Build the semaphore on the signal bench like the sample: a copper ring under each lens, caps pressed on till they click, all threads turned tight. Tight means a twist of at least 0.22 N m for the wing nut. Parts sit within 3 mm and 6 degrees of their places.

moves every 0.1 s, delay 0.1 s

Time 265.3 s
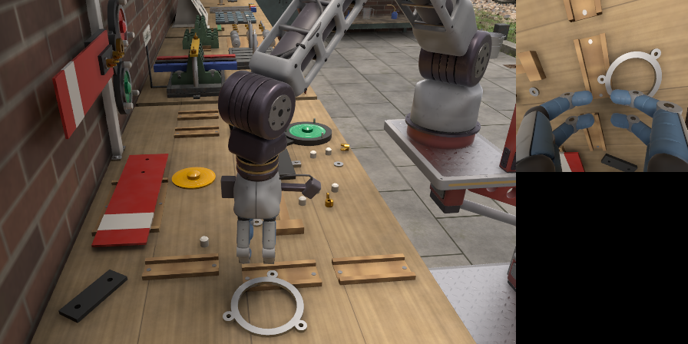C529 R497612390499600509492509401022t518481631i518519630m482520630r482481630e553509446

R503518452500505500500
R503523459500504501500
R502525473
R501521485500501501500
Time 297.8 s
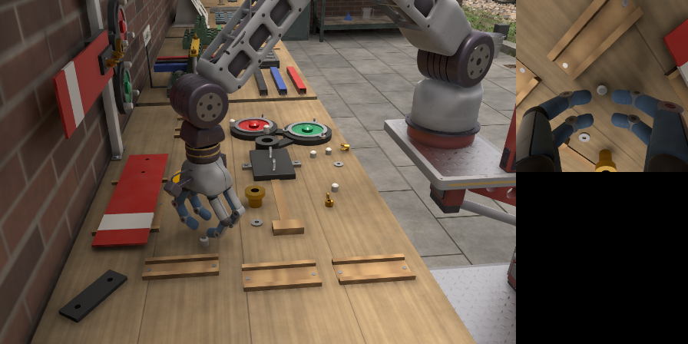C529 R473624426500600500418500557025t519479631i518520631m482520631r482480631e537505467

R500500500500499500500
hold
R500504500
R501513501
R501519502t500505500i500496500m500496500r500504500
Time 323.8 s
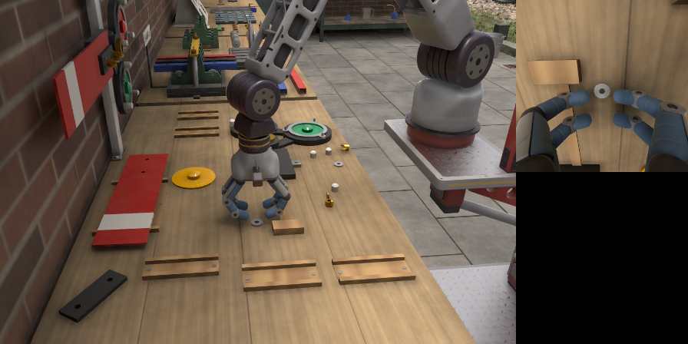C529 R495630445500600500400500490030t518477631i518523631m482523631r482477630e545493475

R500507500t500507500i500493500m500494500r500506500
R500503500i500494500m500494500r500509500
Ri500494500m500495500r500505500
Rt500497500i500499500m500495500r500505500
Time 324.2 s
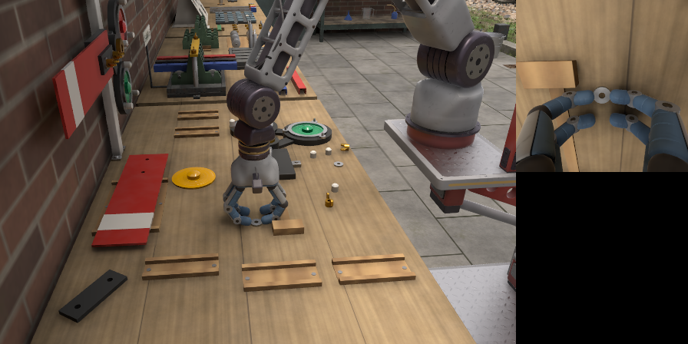C529 R495632445500600499400500490018t518483631i518517631m482517631r482485630e544494474

Rt500498499i500498499m500499499r500501499
Rt500501498i500496498m500497498r500503498
Rt500504498i500493497m500495497r500505497
Rm500496498r500504498
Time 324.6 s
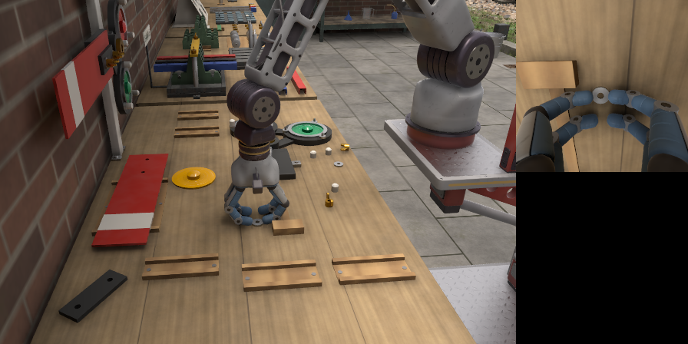C529 R495632445500600499400500490017t518482630i518515630m482513629r482488629e544494474

Rm500497499r500503499
Rt500504499
R494494501
R487486503
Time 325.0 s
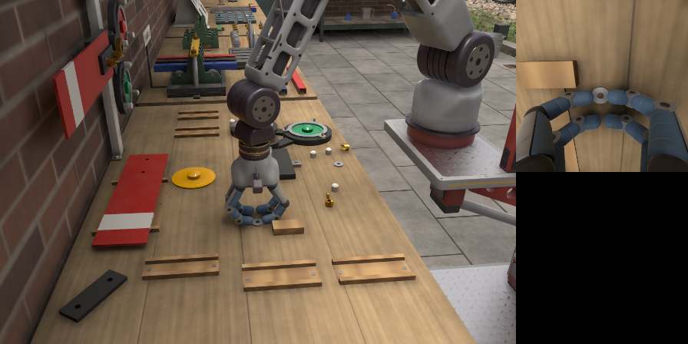C529 R494630445500600499400500490016t518483630i518515630m482510628r482491628e544494474

R478488505
R473498507t500505498i500493498m500498500r500502500
R478508506t500502499i500497499m500499500r500501500
R489511502t500499500i500500499m500501500r500499500
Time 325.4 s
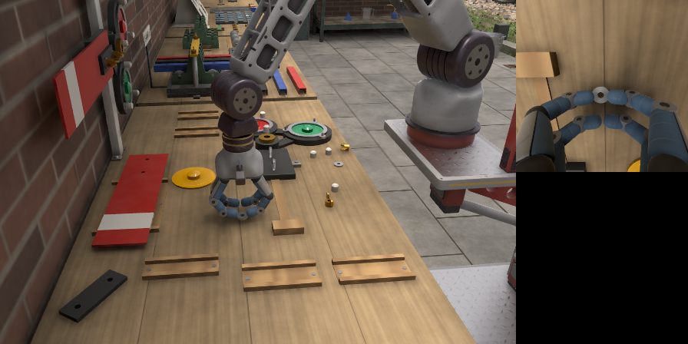C529 R485629447500600500400500490016t518483630i518515631m482509628r482492628e540496477

R498508500i500501499
R500504500t500498500m500502500r500498500
Rt500498500i500503500m500503500r500497500
Rt500497500i500504500m500507501r500492501
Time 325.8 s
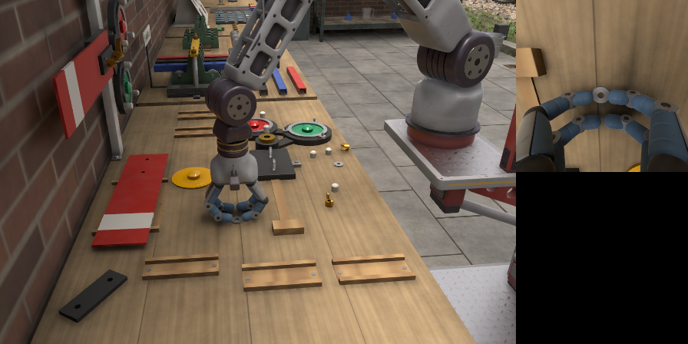C529 R485631447500600500400500490019t518481631i518516630m482511628r482490628e539497476

Rt500495500i500507501m500511502r500489502
Rt500497500r500490502
Rm500506502
R501500500m500503501r500497501
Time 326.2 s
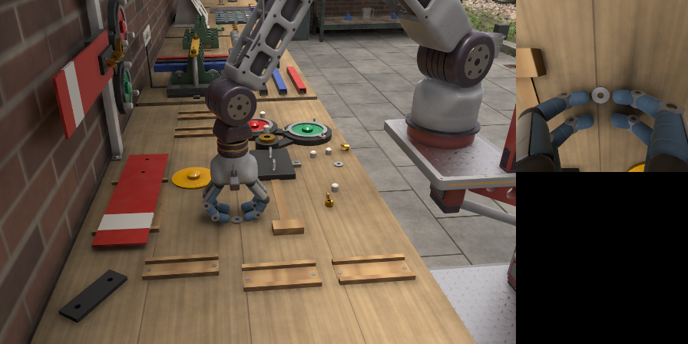C529 R485631447500600500400500490030t518477630i518522631m482521630r482479630e539497476

Rr500498501
hold
hold
R500497500
R500493500
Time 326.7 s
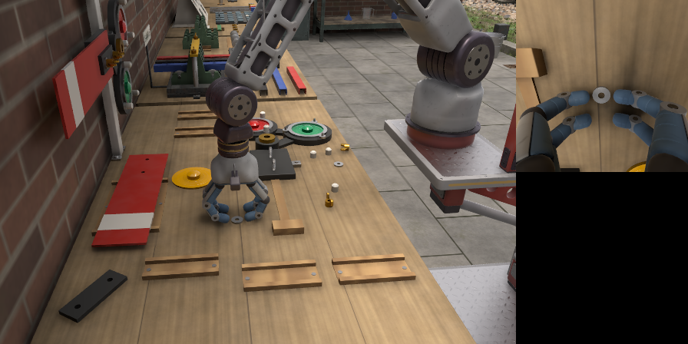C529 R485631447500600500400500490030t518477630i518523631m482522630r482477630e539497476

R499487500
R498483501
R494480502
R491479503t500499500i500501500m500502500r500498500
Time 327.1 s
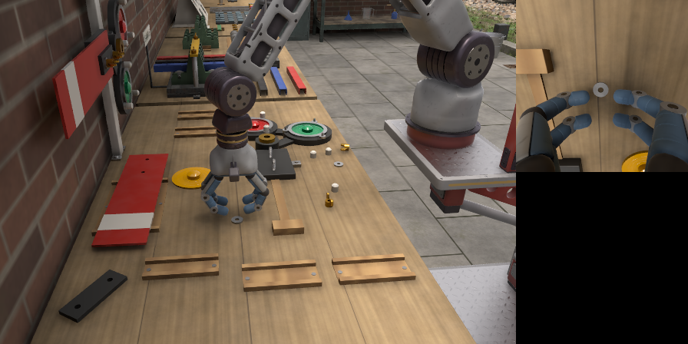C529 R484625448500600499400500490030t518477630i518523631m482523630r482477630e542494478

R486481504t500495500i500505500m500505500r500495500
R481482506500501500500t500492501i500508500m500508500r500492500
R476487507t500490504i500511504m500510504r500490504
R474490508t500489508i500511508m500511508r500489508
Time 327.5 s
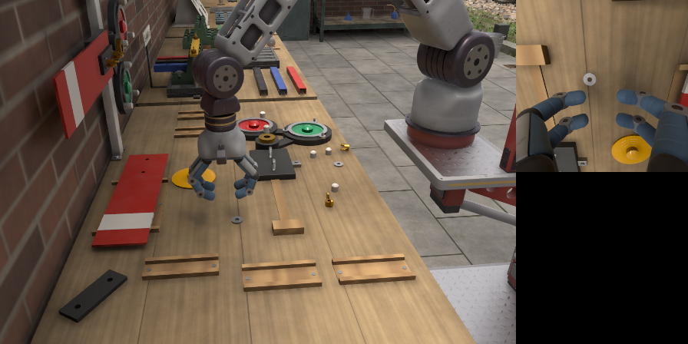C529 R477618450500600499400500491045t518469632i518530632m482530632r482470632e541493481

R472494508t500489512i500511512m500512512r500489512
R471495509t500490512i500511512m500511512r500489512
R470498510t500490507i500510507m500511507r500490507
R471498509t500490502i500510503m500510503r500490503
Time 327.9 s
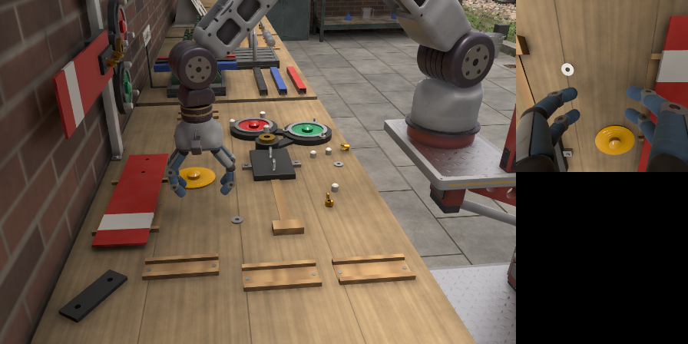C529 R465615454500600500400500491075t518455646i518546646m482546646r482454646e536498483

R470500509500501500500t500489500i500510501m500510501r500490501
R470499509t500489500i500511500m500511500r500489500
R470501510t500489500i500511500m500511500r500489500
R471500510t500490500i500511500m500511500r500489500
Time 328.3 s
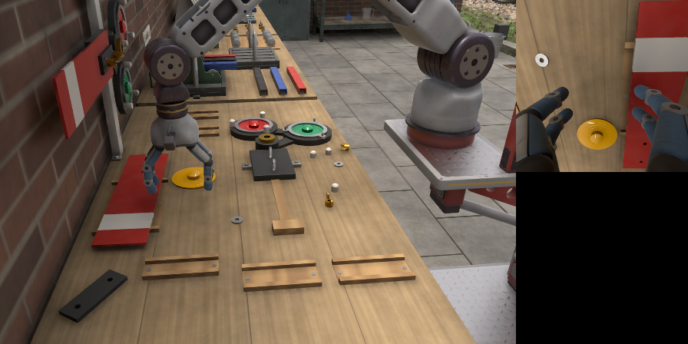C529 R453615457501600500400501492102t518440647i518559647m482559646r482441646e529505485

R470501509t500490500i500511500m500511500r500489500
R471501509t500492501i500511500m500511500r500489500
R471502509500501501500t500492500i500508500r500492500
R473502508m500504500
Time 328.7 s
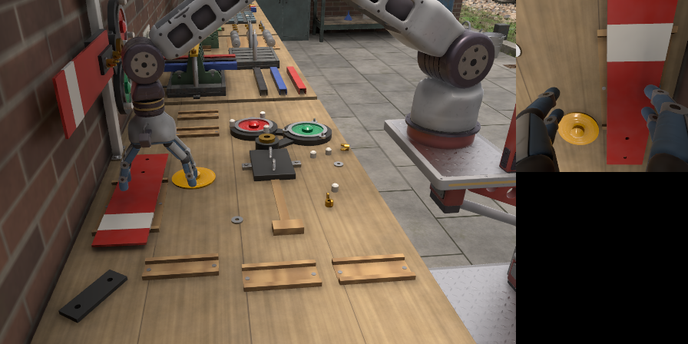C529 R441615461500600500400500493126t518428647i518573647m482573646r482427646e523513487

R475503507
R479503507
R485503505
R490502503500500500500
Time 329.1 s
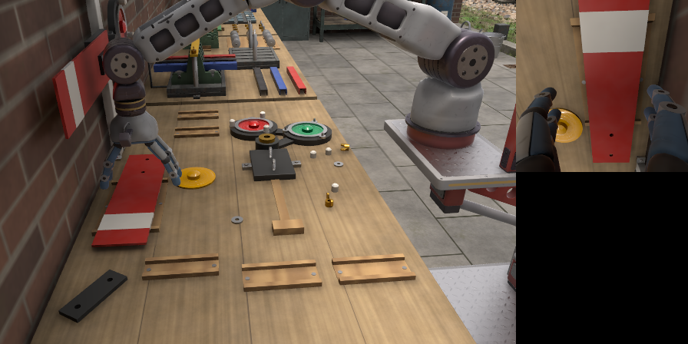C529 R433616464500600500400500493126t518425647i518574647m482574646r482426646e518522488

hold
hold
R500500500
hold
R500502500
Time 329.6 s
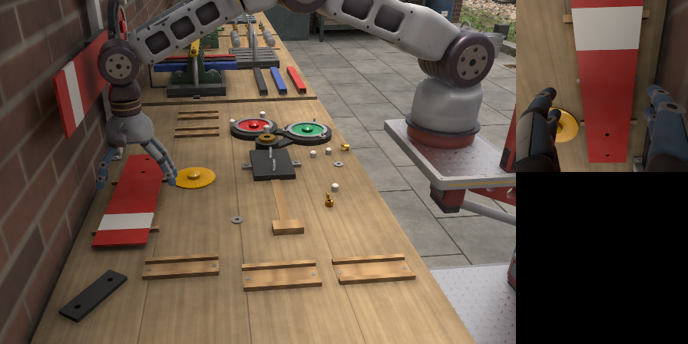C529 R431617464500600500400500493126t518425647i518574647m482574646r482426646e517523488

R500511500
R500522501t500502500i500498500m500498500r500502500
R500525501t500506500i500494500m500494500r500506500
R500519501t500509500i500492500m500491500r500508500
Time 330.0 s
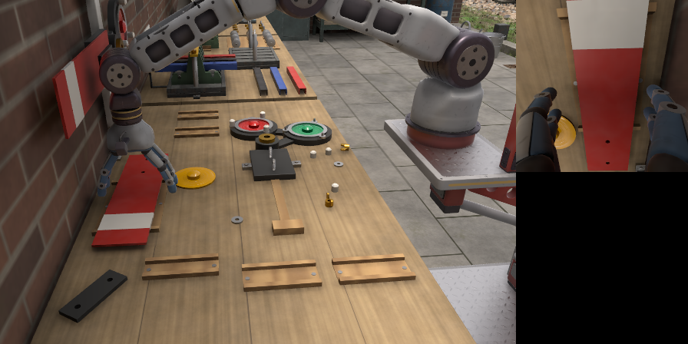C529 R431624465500600500400500493126t518428647i518571647m482571647r482429647e516526488

R500511500t500510500i500491500m500490500r500509500
Rt500510500i500490500m500490500r500510500
Rt500507500i500501500m500501500r500510500
Rt500505500r500511500
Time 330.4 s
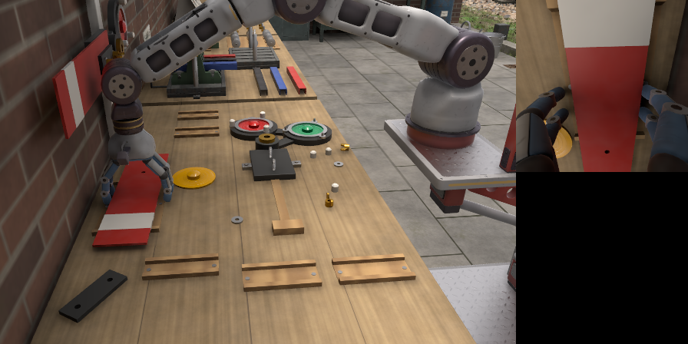C529 R431626465500600500400500493106t518441647i518564647m482563646r482441647e515528488

Rt500505500i500504500r500511500
Rt500506500r500510500
Rt500506500r500504500
Rt500506500r500499500
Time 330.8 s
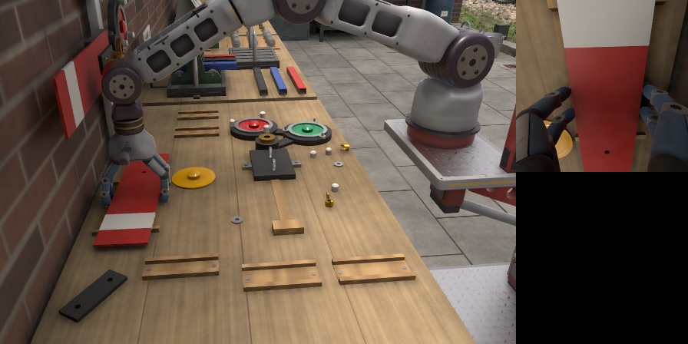C529 R431626464500600500400500493103t518448647i518567647m482567646r482450647e515528488

hold
Rt500501500
Rt500501501i500484503m500484503r500515500
Rt500513500i500468503m500467503r500530496
Rt500522498i500458500m500457500r500541492
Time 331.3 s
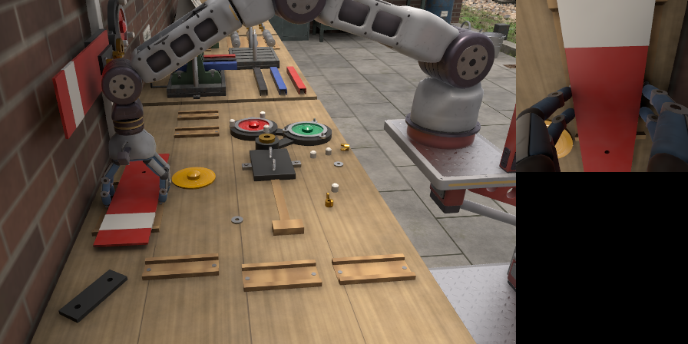C529 R431626464500600500400500493096t518450647i518563648m482563647r482451647e515528488

Rt500522498i500461500
hold
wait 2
R502493500
R505484500
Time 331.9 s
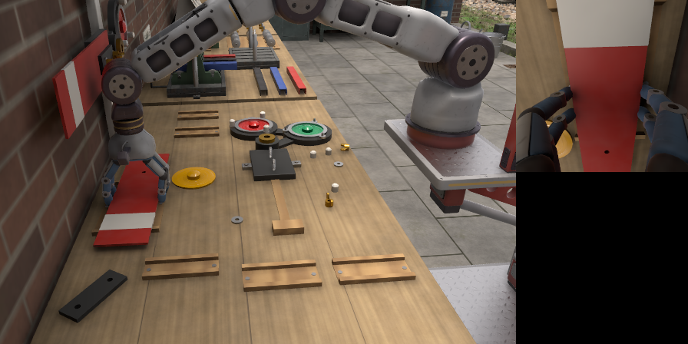C529 R432626465500600500400500493094t518451647i518561648m482561648r482452647e516527488

R514475500
R524471500
R536474499
R543481499
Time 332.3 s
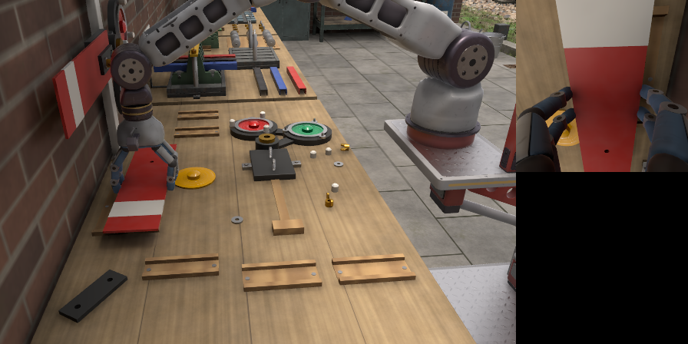C529 R440617465500600499400500493094t518451647i518561648m482561648r482452647e522513488

R549489499
R550493500501499500500
R551496500
R552497499
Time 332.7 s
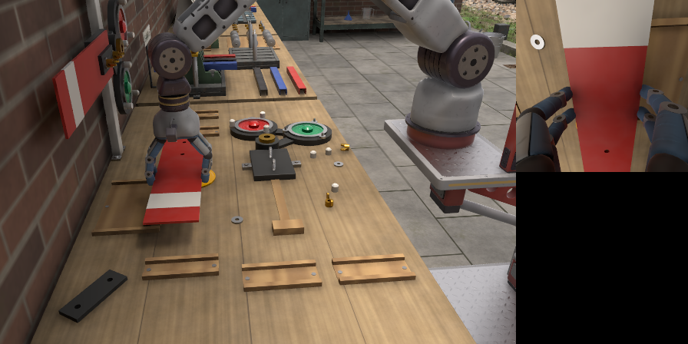C529 R460614464499600500400499492094t518451647i518561648m482561648r482452647e534497488

R552498499
R551498500
R549500500
R545501500
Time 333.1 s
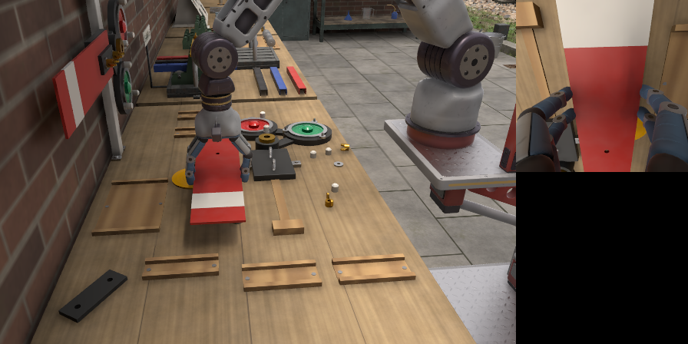C529 R481615464499600500400499492094t518451647i518561648m482561648r482452647e545487488

R534501500500499499500
R522501499
R511501500
R506500500
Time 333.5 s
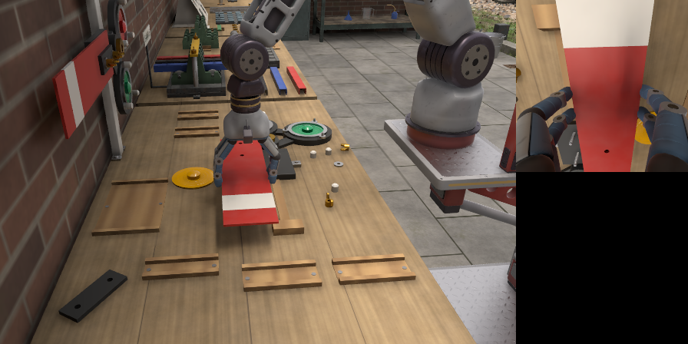C529 R492616464500600500400500491094t518451647i518561648m482561648r482452647e550483488

hold
R501498500
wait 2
R513499501
R525499503501500501500m500461499r500541492
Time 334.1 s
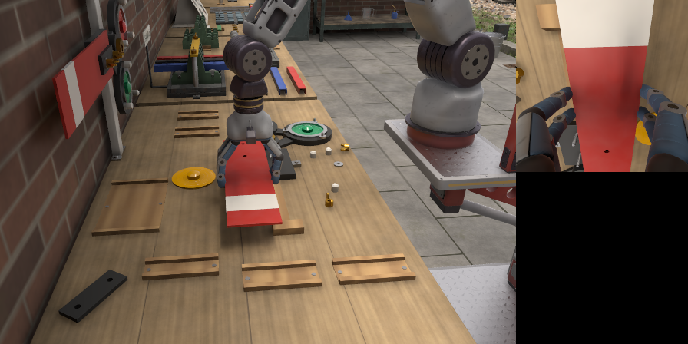C529 R493616464500600500400500491094t518451647i518561648m482561648r482452647e551482488

R531499503
R527499503
R523500502
R520499502
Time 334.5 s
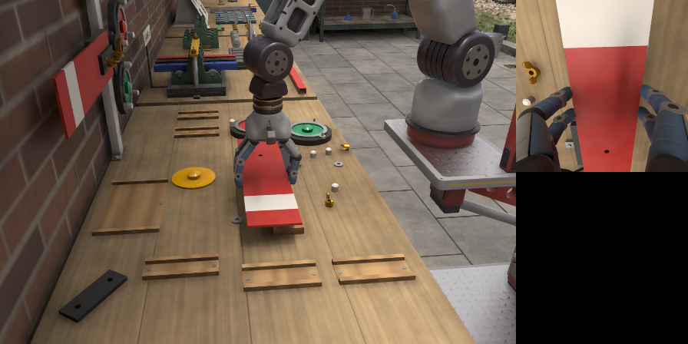C529 R505617465499600500400499491094t518451647i518561648m482561648r482452647e557478489

R515499501
R510499501
R505502501
R501504501
